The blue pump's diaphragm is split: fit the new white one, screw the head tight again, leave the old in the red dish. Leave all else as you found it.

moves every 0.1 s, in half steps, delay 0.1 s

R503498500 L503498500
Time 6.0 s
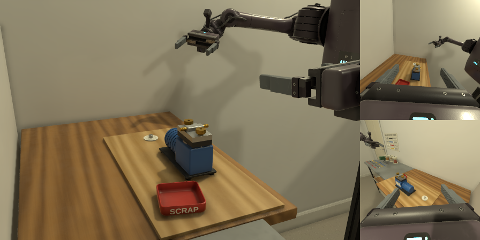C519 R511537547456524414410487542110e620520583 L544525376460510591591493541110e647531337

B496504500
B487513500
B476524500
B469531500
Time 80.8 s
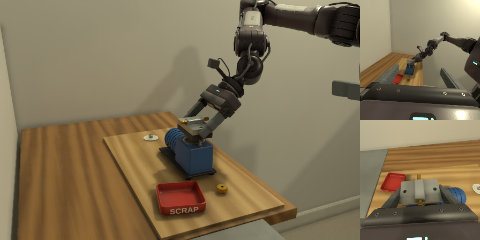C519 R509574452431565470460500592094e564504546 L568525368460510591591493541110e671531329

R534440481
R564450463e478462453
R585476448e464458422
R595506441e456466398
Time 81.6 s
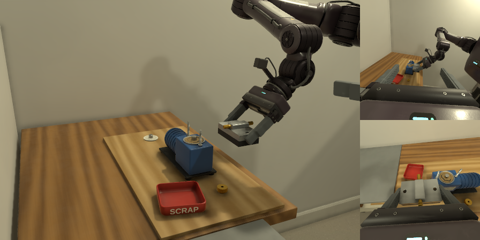C519 R535575435430565470460500592094e554496519 L568525368460510591591493541110e671531329

R523596493e488550455
R514582498e493542474
R507562502e495526485
R503546503
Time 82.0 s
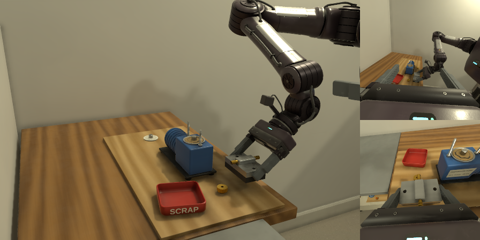C519 R539596433430565470460500592094e551507507 L568525368460510591591493541110e671531329

R503530503
R503520503502500499516
R503510503
hold
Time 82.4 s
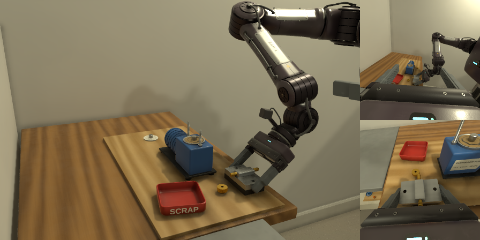C519 R539603433431565470460500592094e550510505 L568525368460510591591493541110e671531329

hold
hold
hold
hold
hold
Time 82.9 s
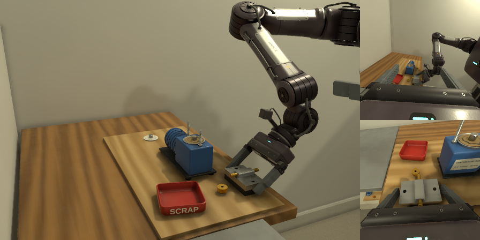C519 R539603433431566470460499592110e550510505 L568525368460510591591493541110e671531329

R501478502
R501454502
R497436505498500501500
R486424515498500501477
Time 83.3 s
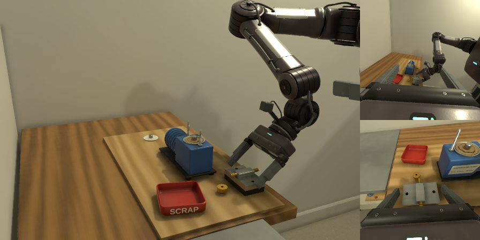C519 R539596433431565470460500592110e550509507 L568525368460510591591493541110e671531329

R467416529
R448416540500500503460e526448591
R434424549498500504460e536462606
R431438555497500503460e543482608
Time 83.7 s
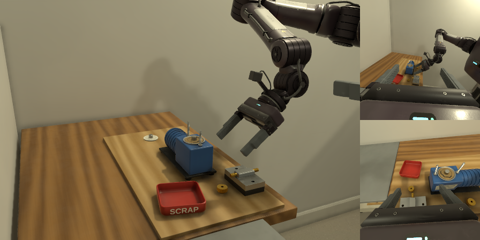C519 R530578439430564469460500592094e554499522 L568525368460510591591493541110e671531329

R434454552498500501460
R440466544498500501460
R454480535500500503460
R465488527500500503469
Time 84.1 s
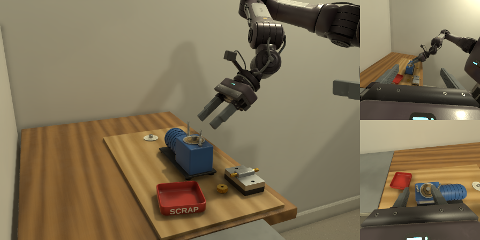C519 R516569450429563469460500592049e563498542 L568525368460510591591493541110e670531329

R477496520
R489502512
R497502505
R500500503
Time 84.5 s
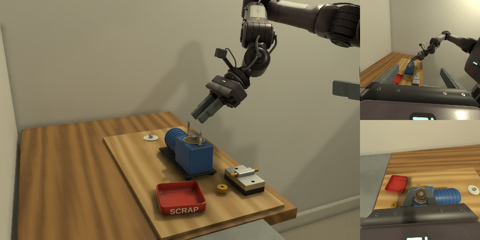C519 R511569453428562469460500592026e567500548 L568525368460510591591493541110e670531329

R501500502
hold
R501502502
R493518498
R488536495
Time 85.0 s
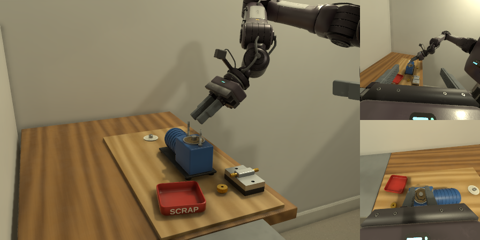C519 R511570453428562469460500592026e567500548 L568525368460510591591493541110e670531329

R492542497e488522489
R497538500500502500500e492530494
R501530502
R503520503500500500483
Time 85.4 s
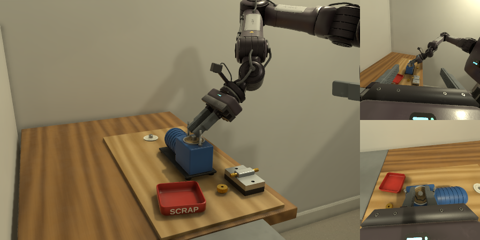C519 R509579452428563470461500592026e565505546 L568525368460510591591493541110e670531329

R503510503
hold
hold
hold
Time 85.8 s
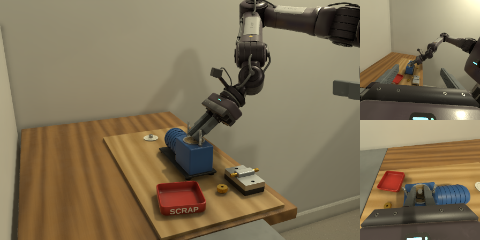C519 R509581452428563470461500592014e564506546 L568525368460510591591493541110e671531329

hold
hold
R501498502500500500495
R501498502500500500504
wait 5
R501474502
R501448502
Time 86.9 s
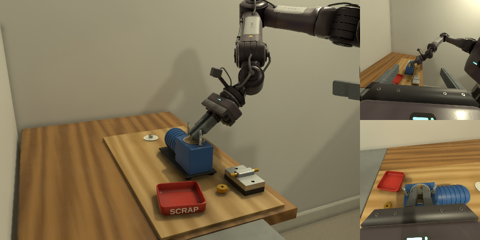C519 R509581452428563470461500592012e564506546 L568525368460510591591493541110e670531329

R501438502
R502440496
R495452470500504500500
R487470440500508500500
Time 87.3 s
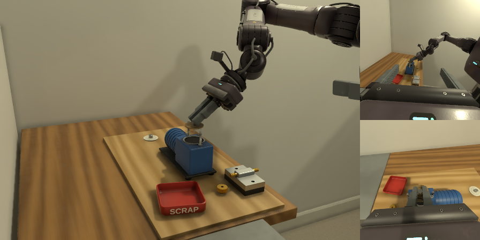C519 R509569452428563469460500592012e565503547 L568525368460510591591493541110e671531329

R481500411502512499500e442472375
R479530394500514500500e444488350
R479550394500516500500
R483562404500516500500
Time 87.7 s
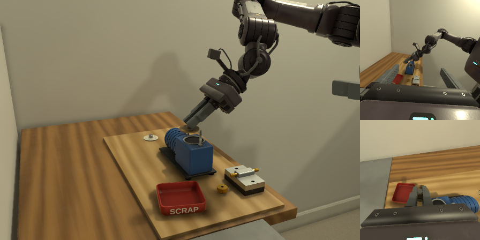C519 R505569434427563475468500595012e554498523 L568525368460510591591493541110e670531329

R487568424500514503500
R490570445500510503500
R494562468498508501500
R495550485
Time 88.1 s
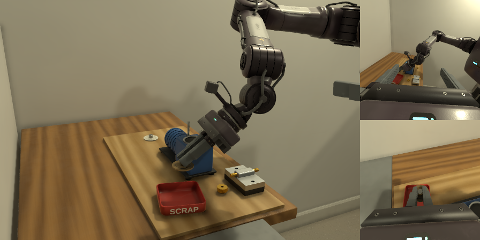C519 R501584415424563484479499598012e551507496 L568525367460510591591493541110e671531329

R499536498500502500500
R501522502
R501510504
hold
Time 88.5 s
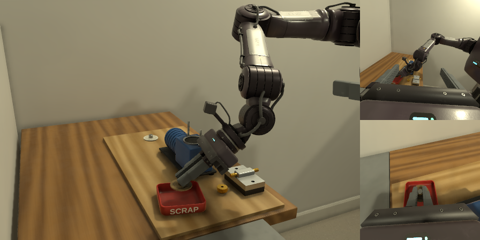C519 R500592413424563486481499598012e551512491 L568525368460510591591493541110e671531329

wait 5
R501498504
hold
hold
hold
R500514503
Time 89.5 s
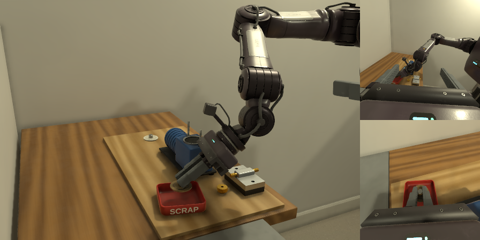C519 R500593413424563486481499598012e551512492 L568525368460510591591493541110e671531329

R500530503
R503532503
R501526502
R503520503
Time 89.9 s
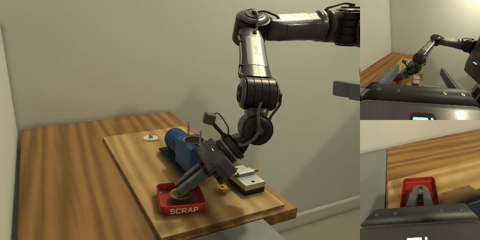C519 R500598413423563486481499598012e551514491 L568525368460510591591493541110e671531329

R503514503500500500514
R501506502
hold
hold
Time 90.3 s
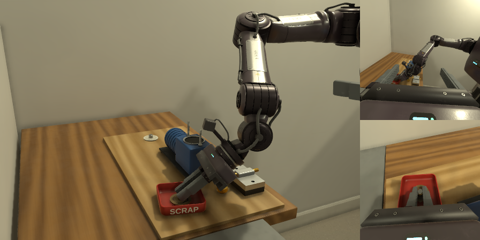C519 R500601413423563486481499598012e551516490 L568525368460510591591493541110e671531329

hold
hold
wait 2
R501474504e499484498
R500446506
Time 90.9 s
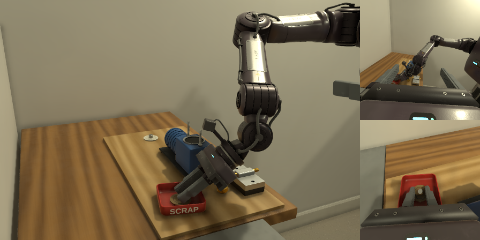C519 R500601413423563486481499598026e551516490 L568525368460510591591493541110e671531329

R497422515
R496408532500502500500
R488408563
R481422591500502500500
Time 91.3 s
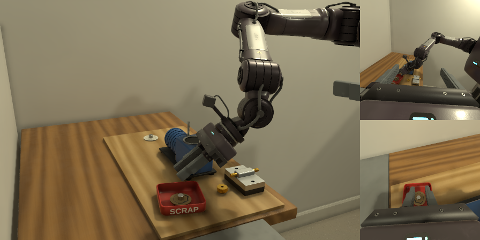C519 R500586416423563486481499598026e551508495 L568525368460510591591493541110e671531329

R475442609e511466607
R473460619500502500500e519474611
R474478623e528486611
R474490623500502500500
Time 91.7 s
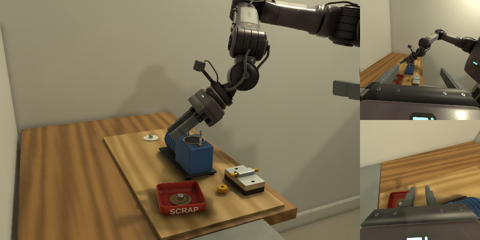C519 R494572439423563487483499598026e553500519 L568525368460510591591493541110e671531329

R473498624499502498500
R473506624499502498500
R473514624500504500500
R473522624
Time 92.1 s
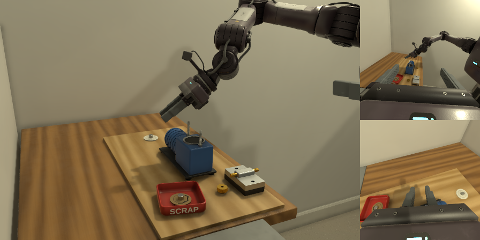C519 R488572466424563488484500599026e564503545 L568525368460510591591493541110e671531329

R474530620
R476536616500502500500
R479540603
R484546588
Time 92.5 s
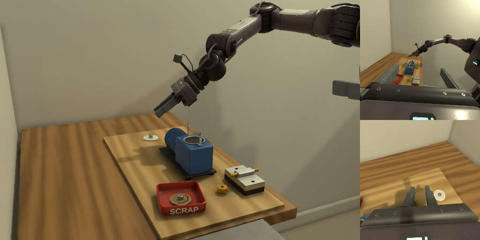C519 R482578492423563489486500599026e578510561 L568525368460510591591493541110e671531329

R488544566
R491540545
R497534524
R501524510
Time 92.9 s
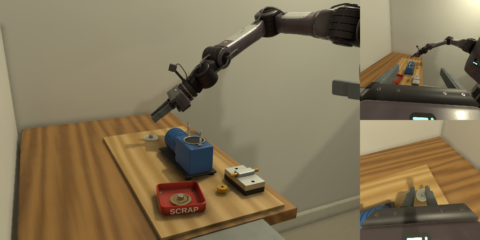C519 R479589508423563489486500599026e583513565 L568525368460510591591493541110e670531329

R501510502
hold
hold
hold
hold
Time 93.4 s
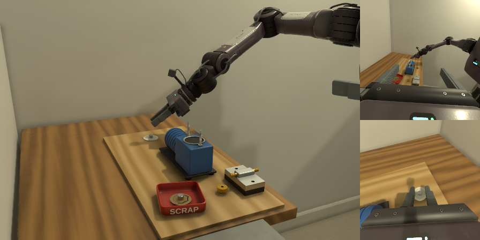C519 R479592509423563489486500599026e582514565 L568525368460510591591493541110e670531329

R503498497
R505498496
hold
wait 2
R490512498500502503500
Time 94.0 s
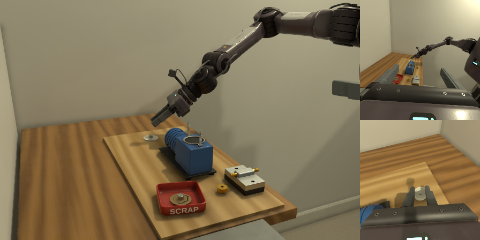C519 R479592509423563489486500599026e582514565 L568525368460510591591493541110e670531329

R480528496
R486536496
R496534498e481510484
R501526502e488512489
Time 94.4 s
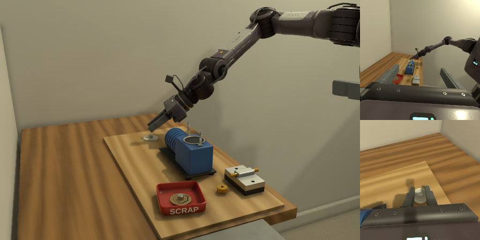C519 R476597508423562490487500599026e578514561 L568525368460510591591493541110e670531329

R503516500500500500483e492510491
R503506500
hold
hold
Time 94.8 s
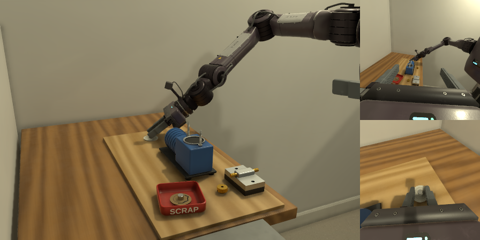C519 R476602508423563490487500599026e577516560 L568525368460510591591493541110e671531329

hold
R503498500
R503498500500500500495
hold
R503498500500500500495
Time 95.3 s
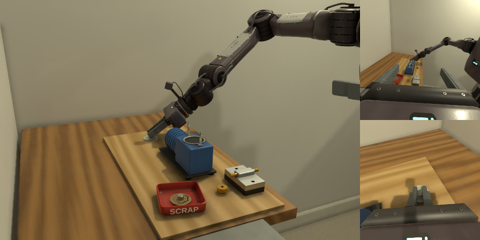C519 R476602508423563490487500599012e577516560 L568525368460510591591493541110e670531329

R503498500500500500504
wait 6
R505470496
R509438486500496500500
R522414465500492500500
R537406442500490500500
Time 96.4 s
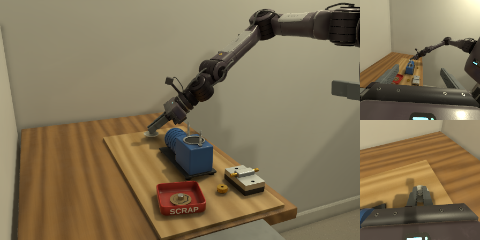C519 R476596507423563489486500599013e579515562 L567525368460510591591493541110e670531329

R548410424500488500500
R553420412502486499500
R558430402500484500500
R561440397500484500500
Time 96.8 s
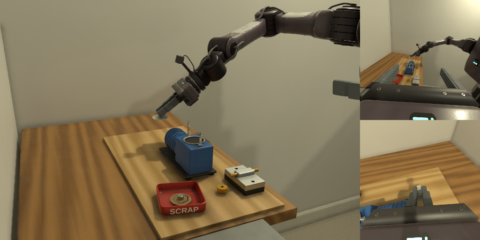C519 R486577491424563482477500597013e582513564 L568525368460510591591493541110e670531329

R564450397500486500500e460478466
R566458395500486500500
R559472404500488500500
R553488417500490500500
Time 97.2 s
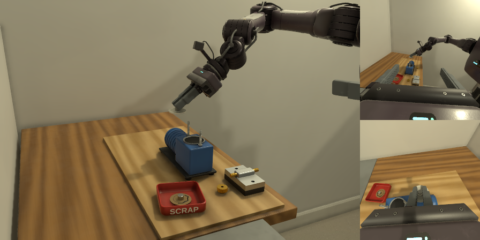C519 R499565468427563474466499594013e575509558 L568525368460510591591493541110e670531329

R540502436500492500500
R530514455
R517518477497498500500
R508516493e493498492
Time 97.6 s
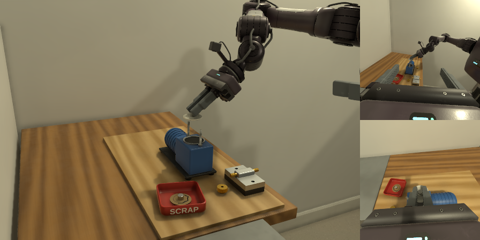C519 R508566453428563470461499592013e566507549 L568525368460510591591493541110e670531329

R503508503
hold
hold
hold
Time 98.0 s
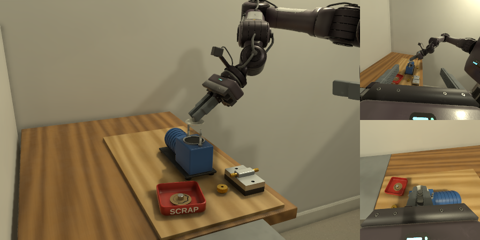C519 R509568452428563469460500592013e566507549 L568525368460510591591493541110e671531329

hold
R501500502
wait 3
R503518503
R501538504501500502500
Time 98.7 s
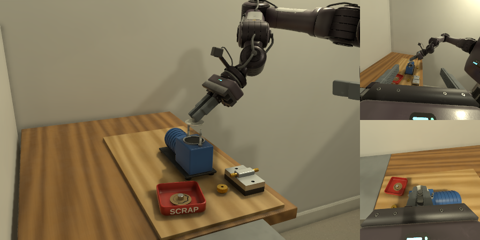C519 R509568452428562469460500592013e566507549 L568525368460510591591493541110e670531329

R500540503
R501532502
R503522500
R503514500
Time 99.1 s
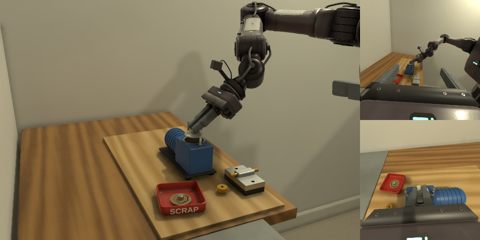C519 R509577452428562469460499592013e566510549 L568525368460510591591493541110e670531329

R503508503
R501504502
R501502502
hold
